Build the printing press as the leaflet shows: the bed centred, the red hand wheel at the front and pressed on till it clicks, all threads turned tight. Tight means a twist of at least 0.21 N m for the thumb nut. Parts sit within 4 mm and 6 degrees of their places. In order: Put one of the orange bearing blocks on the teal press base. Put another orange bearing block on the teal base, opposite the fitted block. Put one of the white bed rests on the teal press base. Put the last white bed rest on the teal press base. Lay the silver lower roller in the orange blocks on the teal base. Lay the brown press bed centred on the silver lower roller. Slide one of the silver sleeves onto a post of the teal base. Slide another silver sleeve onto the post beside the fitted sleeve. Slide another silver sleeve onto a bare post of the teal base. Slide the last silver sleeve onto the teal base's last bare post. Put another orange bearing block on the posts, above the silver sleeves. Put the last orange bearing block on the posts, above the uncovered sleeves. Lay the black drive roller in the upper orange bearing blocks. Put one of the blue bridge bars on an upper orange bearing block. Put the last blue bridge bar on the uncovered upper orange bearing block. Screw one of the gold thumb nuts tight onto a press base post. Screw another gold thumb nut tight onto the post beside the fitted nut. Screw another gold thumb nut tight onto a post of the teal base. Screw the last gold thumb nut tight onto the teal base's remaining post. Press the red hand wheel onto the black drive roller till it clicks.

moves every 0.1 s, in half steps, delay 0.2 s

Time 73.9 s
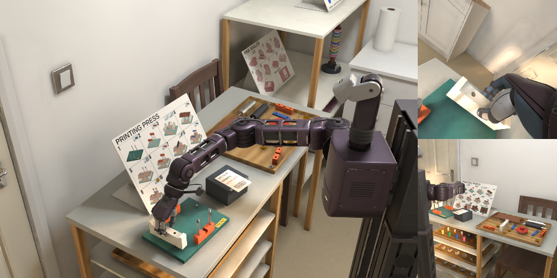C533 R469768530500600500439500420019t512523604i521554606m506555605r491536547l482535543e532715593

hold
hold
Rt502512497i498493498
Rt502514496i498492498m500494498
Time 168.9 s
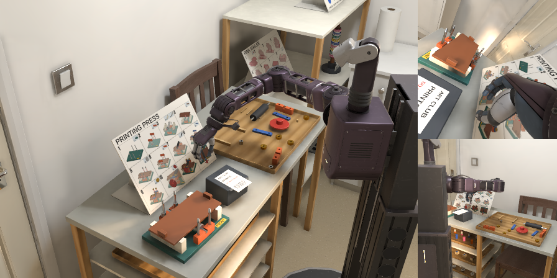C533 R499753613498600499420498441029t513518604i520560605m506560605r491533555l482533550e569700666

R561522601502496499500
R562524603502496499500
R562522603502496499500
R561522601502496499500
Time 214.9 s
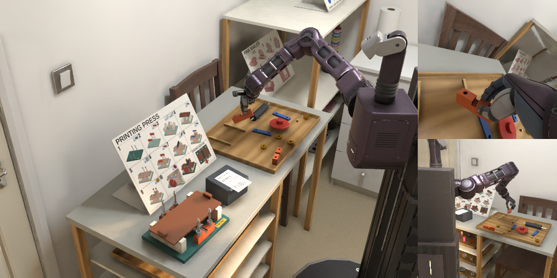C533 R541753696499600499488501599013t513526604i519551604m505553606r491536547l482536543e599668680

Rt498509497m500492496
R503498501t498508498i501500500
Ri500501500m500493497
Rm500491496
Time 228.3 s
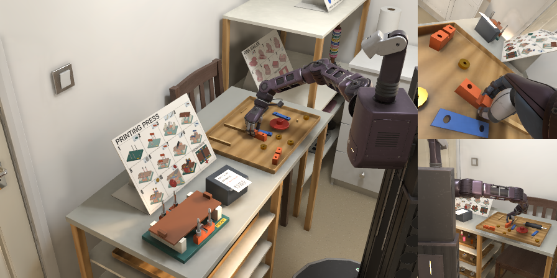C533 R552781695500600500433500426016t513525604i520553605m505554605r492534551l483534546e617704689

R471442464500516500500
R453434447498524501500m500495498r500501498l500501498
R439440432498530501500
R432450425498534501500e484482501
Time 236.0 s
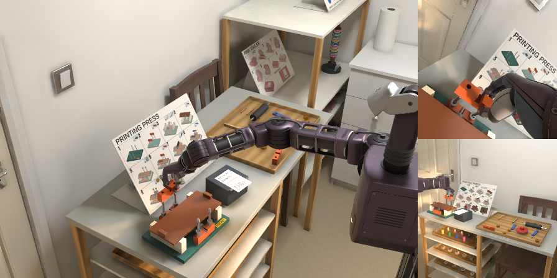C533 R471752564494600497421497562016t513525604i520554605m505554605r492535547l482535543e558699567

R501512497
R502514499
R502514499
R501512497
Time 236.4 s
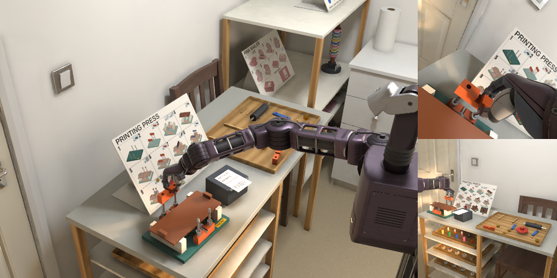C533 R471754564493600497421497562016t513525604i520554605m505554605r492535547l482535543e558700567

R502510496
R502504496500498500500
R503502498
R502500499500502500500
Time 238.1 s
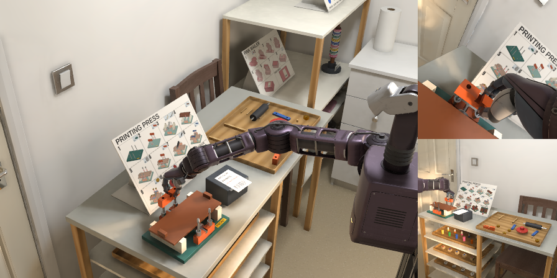C533 R471758564494600497421497562016t513525604i520553605m505554604r492535547l482535543e558702566

R501508497
R502518499
R502528499
R502532499
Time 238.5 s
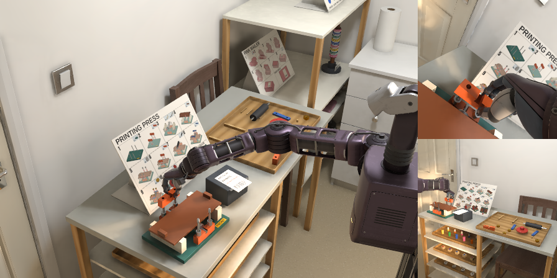C533 R471759564494600497421497562016t513525604i521553605m505554604r492536547l482535543e558702566

R502528499
R502520499t501508498i499496499m500497499
R502508499t500503500i500499500m500499500
R502504499t500499500i500501500m500501500
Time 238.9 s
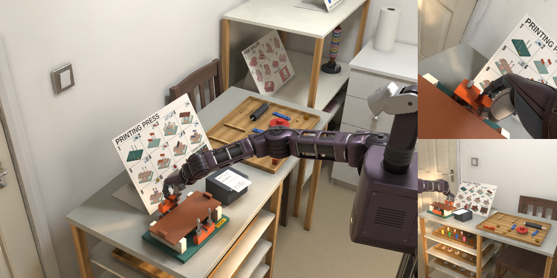C533 R471765564494600497421497562016t513525604i521553605m505554604r492536547l482535543e558706564

Rt500497500i500503500m500503500
Rt500495500i500505500m500505500
Rt500494500i500507500m500506500r500498502l501498502
Rt500496500r500497503l500499502
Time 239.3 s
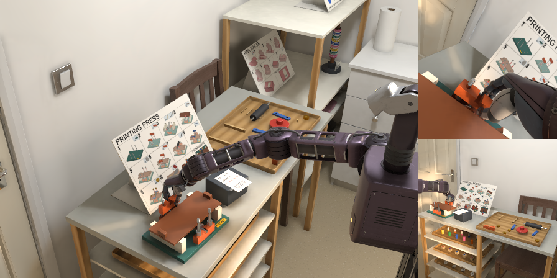C533 R471766564494600497421497562020t513523605i521555606m505556605r492536547l482535543e558707564

Ri499503500r500498505l500498505
R502490496t499500500i499500500l500499503
R502474496l500500501e498480508
R508448505m500500501r500500502l500500501
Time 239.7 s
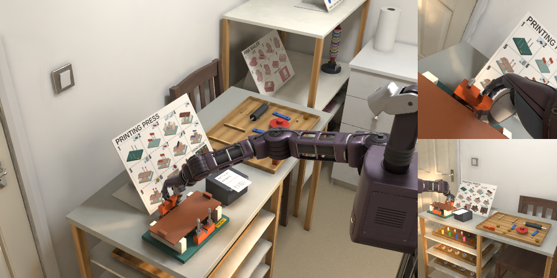C533 R471766564494600497421497562030t513518605i520561606m505561605r492533551l482533546e558707564

R522422517
R543422535499496498500t500499500i500501500r500500502
R567446555499494498500r500500502l501500502
R584478570501492497500l501500502
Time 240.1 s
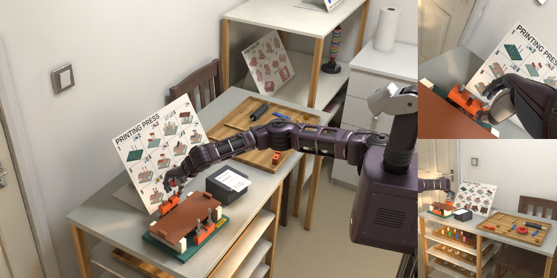C533 R475754567494600497421497561030t512518605i520560606m505561606r492534554l482533548e562699572

R593500577501492497500e589488586
R593510577501492497500e589492574
R592514575501492497500e592496565
R592514575502492499500e592500556
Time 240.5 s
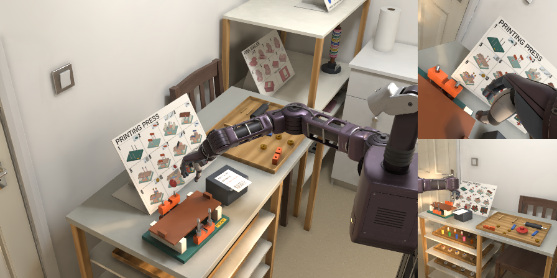C533 R489752580495600497418498557031t512517605i520561606m505561606r492534555l482533550e573697585

R593516577502492499500e595502549
R593516577501492497500e592498542
R591514578501492497500
R590512576501492497500
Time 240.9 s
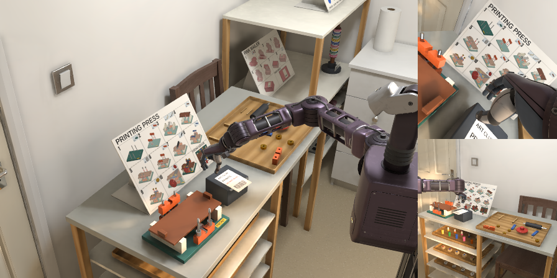C533 R506755595496600497415498553031t512517605i520561606m505561606r492534555l482533550e591696597

R590514576502492499500
R592516575502492499500
R593514577502494499500
R593514577501494497500
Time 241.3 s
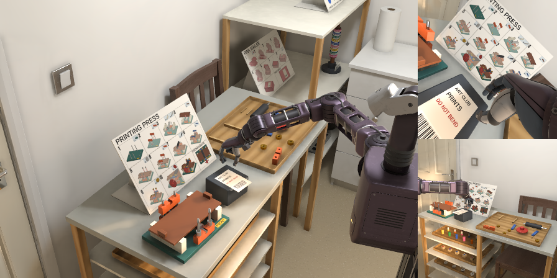C533 R523758611497600498412498548031t512517605i520561606m505561606r492534555l482533550e608696603

R591514578501492497500
R588514577502492499500
R591516578502492499500
R590514576502492499500
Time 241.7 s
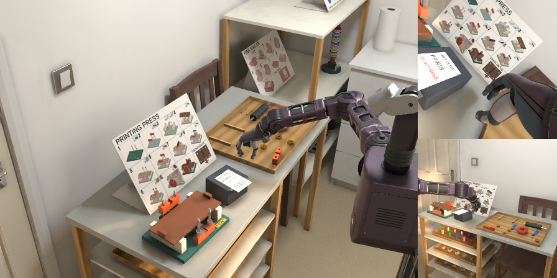C533 R543761628499600498410499543031t512517605i520561606m505561606r492534555l482533550e627696604

R591514578502492499500
R588516577503492498500
R589518574503492498500
R580522568
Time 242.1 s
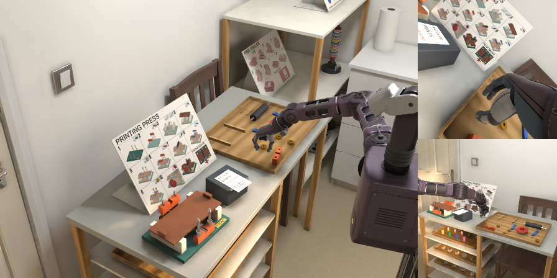C533 R558764641499600499408500539031t512517605i520561606m505561606r492534555l482533550e633695604

R565526556502494499500
R544528536
R523526518
R510518508502498499500
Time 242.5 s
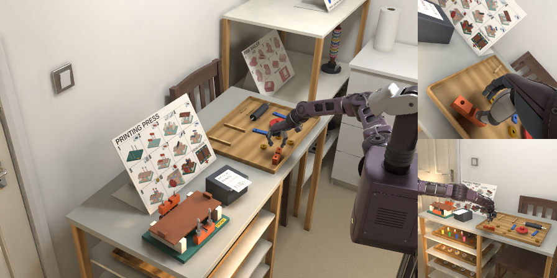C533 R572769654500600499406500535031t512517605i520561606m505561606r492534555l482533550e636696603

R503508501
hold
hold
hold
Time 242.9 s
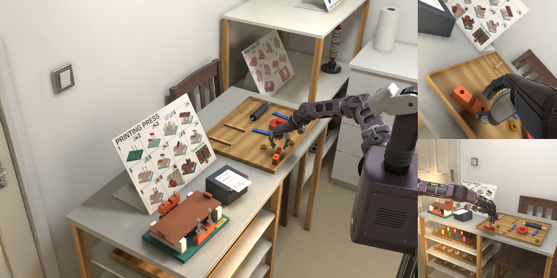C533 R574772656500600500406500534031t512517605i520561606m505561606r492534555l482533550e634698604

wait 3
R498498497
hold
hold
R498504497
R497510495
R497512495
R498510497
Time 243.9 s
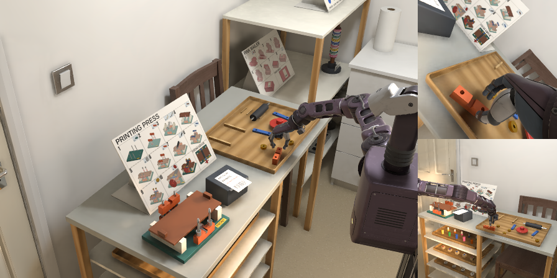C533 R574772656500600500406500534031t512517605i520561606m505561606r492534555l482533550e633698604

R498518497
R500528496
R500530496
R502524499500502500500t500506500i500494500m500494500
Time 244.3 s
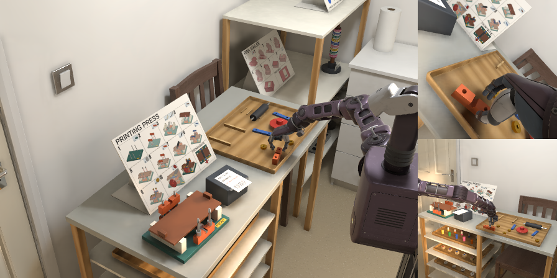C533 R573776656500600500406500534031t512517605i520561606m505561606r492534555l482533550e631700604

R499514498
R499508498i500494500m500494500
Rt500505500i500495500m500495500
Rt500502499i500498499m500498499
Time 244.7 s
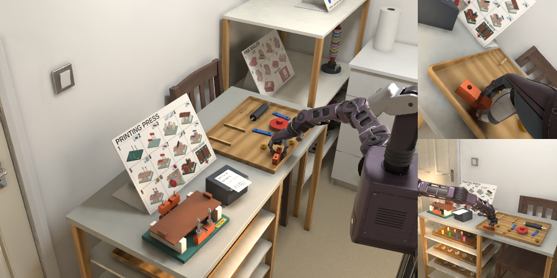C533 R573780656500600500406500535023t512521605i520557606m505557606r492534555l482533550e630702603

Rt501507498i500496499m500496498r500500499l500500499
Rt501511496i499495498m500495497r500500497l500500498
Rt501512497
Ri499494498m499494498l501500498
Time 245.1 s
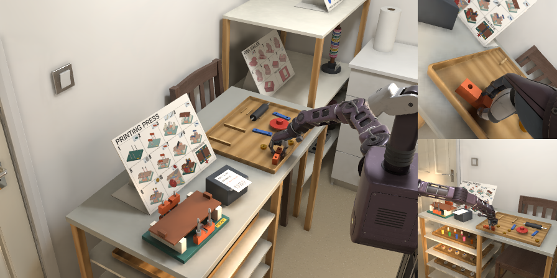C533 R573781656500600500406500535017t513524604i520554605m505554605r492534555l482533550e630703603

Rr500500498l501500498
Rr500500498
Rm500495498r500500498l500500498
R501490497
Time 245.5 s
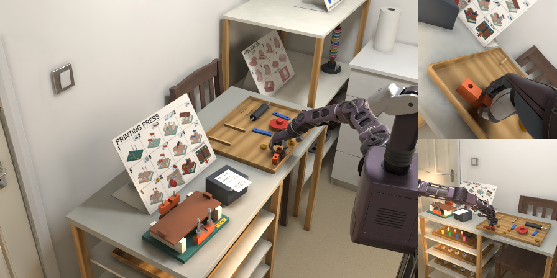C533 R573781656500600500406500535016t513525604i520553605m505553605r492533552l483533547e630703603

R500474496r500500498l500500498
R494448490
R486422478
R474412458498502501500r499501499l500501499
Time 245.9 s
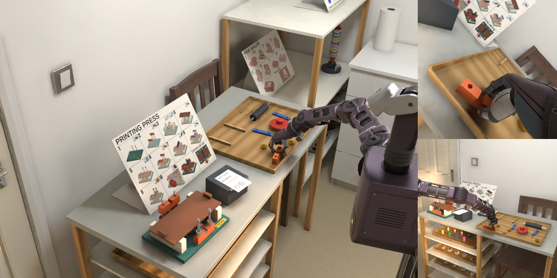C533 R573778656500600500406500535016t513525604i520553605m505553605r492533550l482533545e632700604

R459422434498504501500
R445444412498506501500
R436464401498508501500
R434476398498508501500t500511497r500501499l500501499
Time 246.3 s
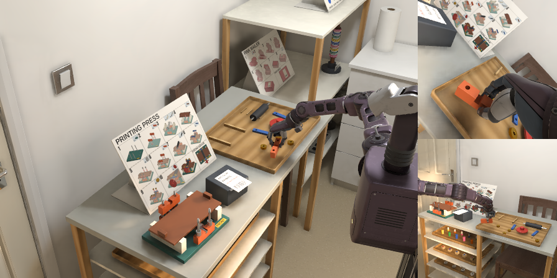C533 R569765649500600499407500536016t513525604i520553605m505553605r492534549l482534544e639695603

R434484398498508501500
R434484398498508501500
R434484398497508499500
R434484398497506499500
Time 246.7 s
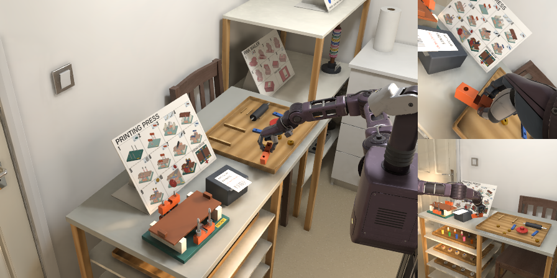C533 R557759630499600499409500541016t512525604i520553605m505553605r491535548l482535543e640693603

R434486398498506501500
R434484398498508501500e438508506
R435484399498508501500e427506503
R434484398500508500500
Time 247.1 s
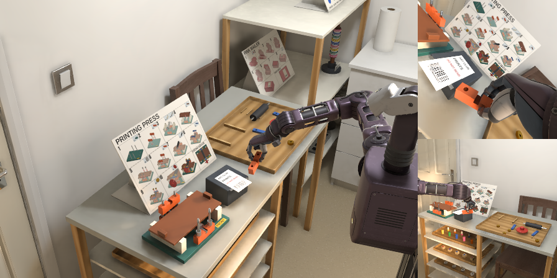C533 R543756608499600498411500545016t512525604i520553605m505553605r492535547l482535543e629696604

R435486399500506500500
R437484398500508500500
R435484396498508501500
R435484396498508501500
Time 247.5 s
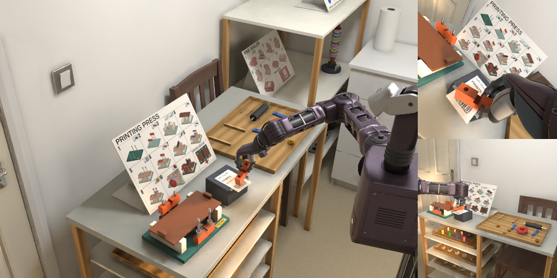C533 R533754592499600498413500550016t512525604i520553605m505553605r492535547l482535543e617697604

R435484399498506501500e394500467
R434484398500506500500e386476458
R434484398500508500500e387456450
R437484398500508500500e390444441
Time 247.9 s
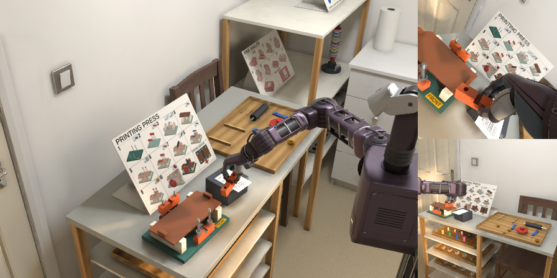C533 R520751572498600497416500554016t512525604i520553605m505553605r492535547l482535543e597700599

R439486402500508500500
R445492412500506500500
R455504424498504501500
R468512445498504501500
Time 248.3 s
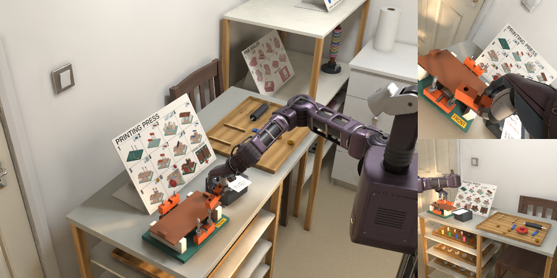C533 R508748553498600498419500558016t512525604i520553605m505553605r492535547l482535543e576691588

R482516467
R493514485
Re483430477
Re484426482
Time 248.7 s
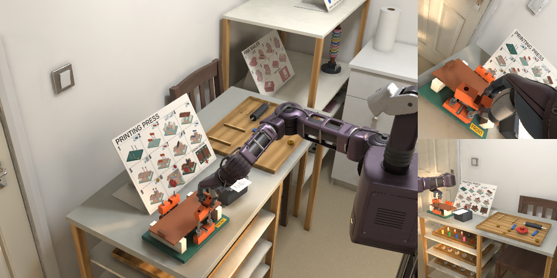C533 R501750541498600497420501561016t512525604i520553605m505553605r492535547l482535543e566694578

R501500497
hold
hold
hold
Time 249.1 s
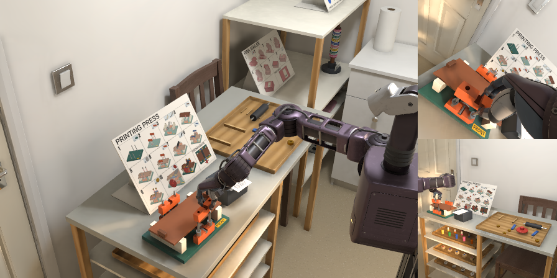C533 R501751541498600497420500561016t512525604i520553605m505553605r492535547l482535543e566694578

R502498499
hold
R502498499
R503498501
Rt502512496i499496499r500501499
hold
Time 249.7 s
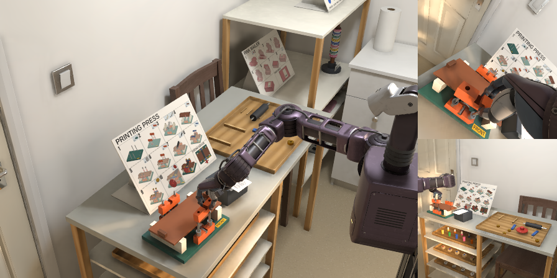C533 R501751541498600497420500560016t512525604i520553605m505553605r492535547l482535543e566694578

hold
R502498499499502503500
R503498498497502507500e502490503
R503498498495502510500
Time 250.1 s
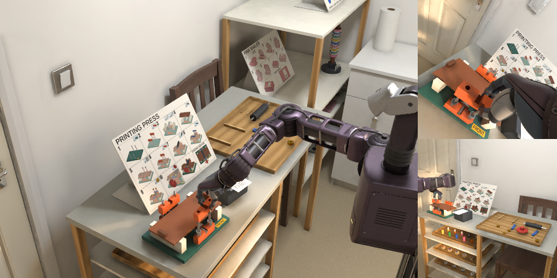C533 R501751541498600497420500560016t512525604i519553605m505553605r492536547l482535543e566694578

R503496498494504513500e508488509
R502496499495504510500
R502498499497502507500t501510497e503486505
hold
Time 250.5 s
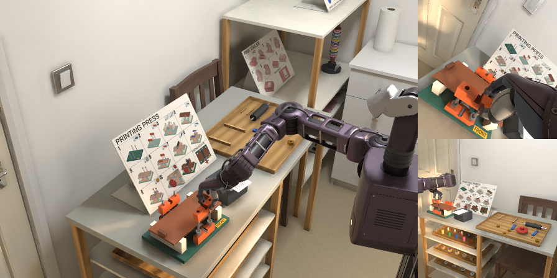C533 R501751541492599494422498562016t513525604i519553605m505553605r492536547l482535543e567693580

R502498499499500503500
hold
hold
hold
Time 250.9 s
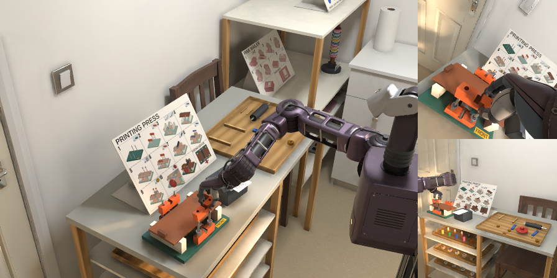C533 R501751542489599492422496563016t513525604i519554605m505553605r492536547l482535543e568691580

R501498497498498504500
R501498497495496508500e508492509
R503498498492496514500e512490511
R503498498491494515500
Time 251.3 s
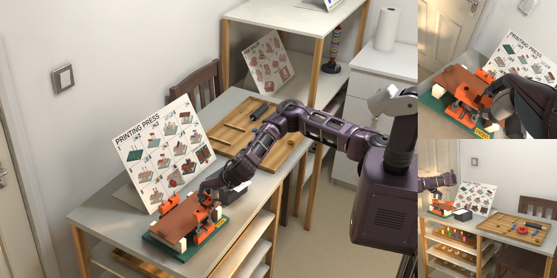C533 R501751541486599490422495562016t513525604i519554605m505553605r492536547l482535543e569691581

R503498498491494512500
R502498499494496509500
hold
R501500497499500503500
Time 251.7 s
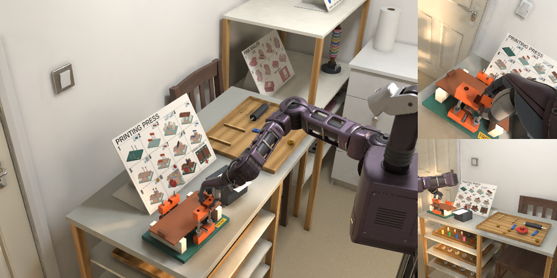C533 R501750541479597485420492560016t513525604i519554605m505553605r492536547l482535543e571691584

hold
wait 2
R501500497498500501500
R502502499497500502500
R502502499495500503500
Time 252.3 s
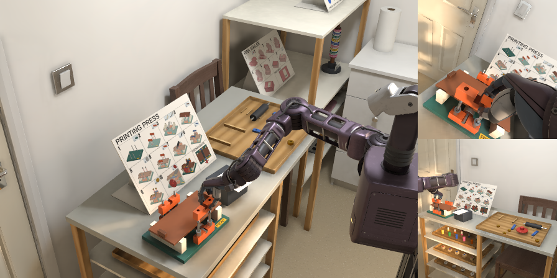C533 R501751541477596484420491560016t513525604i519554605m505553605r492536547l482535543e572692584

R503502498
R502504496497500502500t500510497
R501506497
R501510497
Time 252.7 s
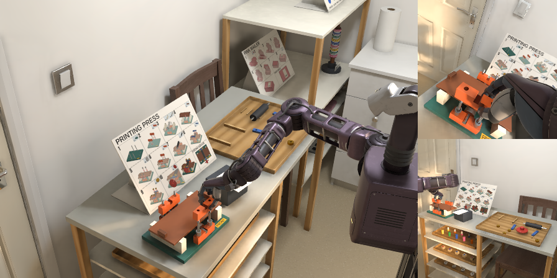C533 R501751541476595482420492560016t513525604i519554605m505553605r492536547l482535543e573693585

R502512499
R502516499
R502516499
R501512497
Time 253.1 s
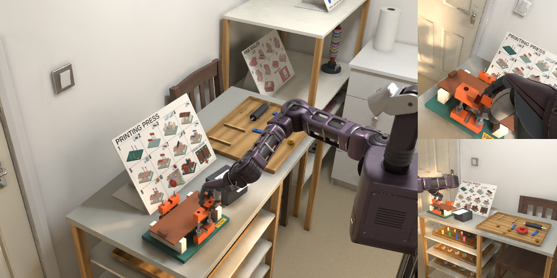C533 R501753541476595481420492560016t512525604i519554605m505553605r492536547l482535543e573695585

R502508496
R502504496500498500500
R502502496e500496500
R502502499500500500500e495492496
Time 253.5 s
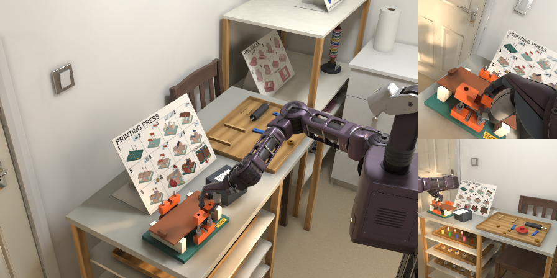C533 R501756541476595481420492560016t512525604i519554605m505553605r492536547l482535543e573696585

R502500499500506500500e495498496
hold
R499498498
R498500497500496500500
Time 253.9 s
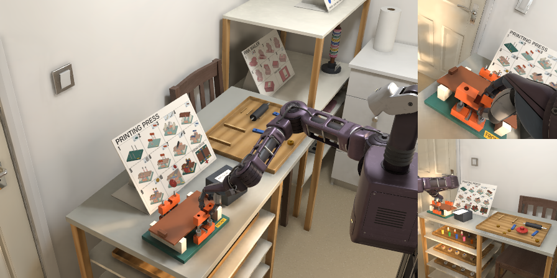C533 R501757541476595481421492560016t512525604i519554605m505553605r492536547l482535543e572695585

R500500496500492500500
R502502496502496499500
R503504498
R502504499500502500500
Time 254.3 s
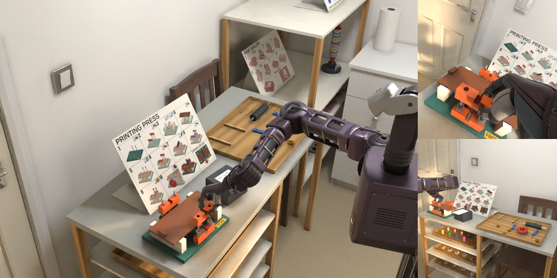C533 R501757541476595480420492559016t512525604i519554605m505553605r492536547l482535543e573696585

hold
hold
hold
hold
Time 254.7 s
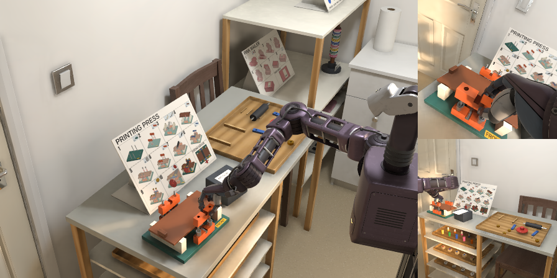C533 R501758541476595481420492560016t512525604i519554605m505553605r492536547l482535543e572696585

R501508497
R501518497502500499500
R502530499
R502534499501500497500
R503528498
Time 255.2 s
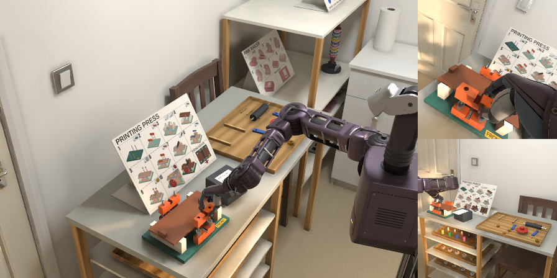C533 R501759541476595481420492560016t512525604i519554605m505553605r492536547l482535543e572697584

R501520497t500508498i500496499m500496499
R501510497502500499500t500503500i500499500m500499500
Rt500499500i500501500m500501500
Rt500497500i500503500m500503500
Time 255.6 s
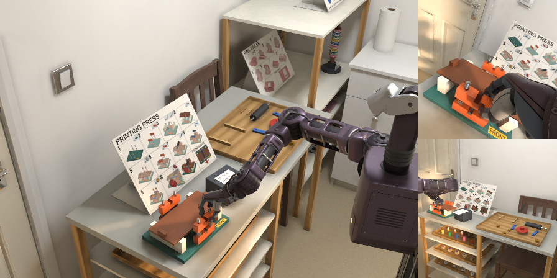C533 R501765541478596481420493560016t512525604i519554605m505553605r492536547l482535543e572701584

Rt500495500i500505500m500505500
hold
R502500499i500503500m500504500r500499502l500499501
Ri500502500r500498505l500498505
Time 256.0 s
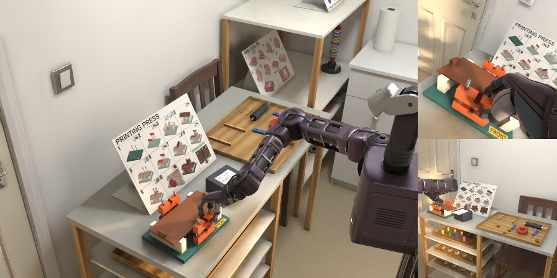C533 R501765541478596482420493560022t512522604i519556605m505556605r492536547l482535543e571701583

R501492497t501499500r500499504l500499504e497488499
R501476497m500501500l500499502
R505450504r500500502l501499502
R513424518t500499500l501499503
